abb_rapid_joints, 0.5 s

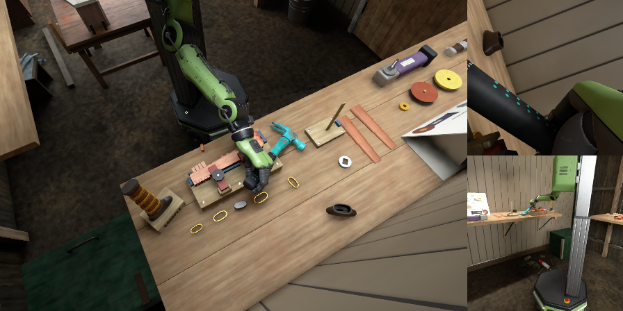R joints 25 46 49 -23 7, 563 -699 922, 14 -65 -75, 91 -21 36, 2, tips 14 32 122, 21 50 125, 4 48 122, -13 64 121. Torso joints 748. Base. Camera 605 -942 1623, -18 39 -90, 92 40 -1
MoveAbsJ [24.8,45.8,49.3,-23.2,7.5], vmax, fine, tool0;
g_MoveTo 2.4;
Set_thumb [14.4,31.9,121.7];
Set_index [21.4,50.3,125.2];
Set_middle [4.4,48.3,122.1];
Set_ring [-12.6,64.2,120.6];
Set_torso [748.5];
Set_base [0.0,0.0,0.0];

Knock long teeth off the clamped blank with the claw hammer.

MoveAbsJ [13.3,51.4,69.4,-37.2,15.1], vmax, fine, tool0;
g_MoveTo 0.0;
Set_thumb [18.3,58.4,112.0];
Set_index [18.7,29.0,115.1];
Set_middle [4.5,46.6,121.9];
Set_ring [-12.0,60.3,119.5];
